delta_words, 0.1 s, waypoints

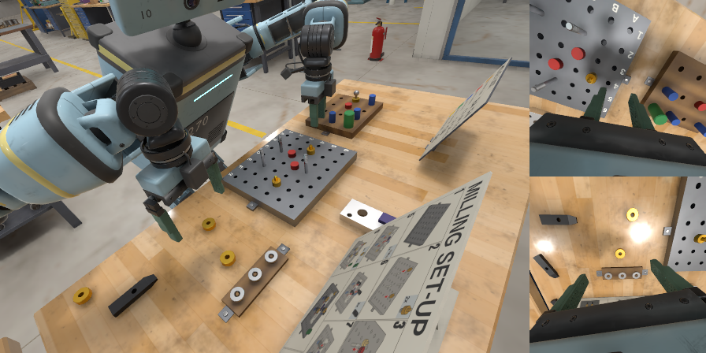R -172 336 319, 0 100 0, 50 0 87, 110. L 97 398 688, -1 100 0, 52 0 85, 40. Base. Camera 508, -10 65 75, 99 15 0

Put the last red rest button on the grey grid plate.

R right 0 cw 1 L right 88 down 1 away 123 cw 7 B500500500
